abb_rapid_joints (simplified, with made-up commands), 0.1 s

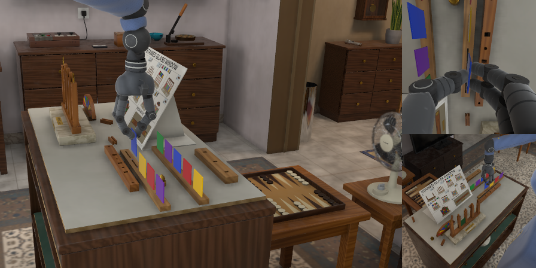R joints 119 56 -128 110 -73 11 -41, 686 -428 130, -4 0 -100, -100 -2 4, 0, tips 0 -11 177, 15 11 178, -15 10 178. Torso joints 687. Base. Camera 349 -1748 610, 36 87 -34, 93 -37 4
MoveAbsJ [118.6,56.1,-128.4,110.3,-72.8,10.9,-40.7], v10, fine, tool0;
g_MoveTo 0.0;
Set_thumb [0.0,-10.9,176.6];
Set_index [15.2,10.7,177.7];
Set_middle [-15.2,9.6,178.5];
Set_torso [687.1];
Set_base [0.0,0.0,0.0];

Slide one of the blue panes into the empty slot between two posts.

MoveAbsJ [122.0,54.7,-127.3,112.6,-75.2,14.1,-37.5], v300, fine, tool0;
Set_thumb [0.0,-2.7,173.1];
Set_index [15.2,5.1,175.4];
Set_middle [-15.2,3.0,175.9];
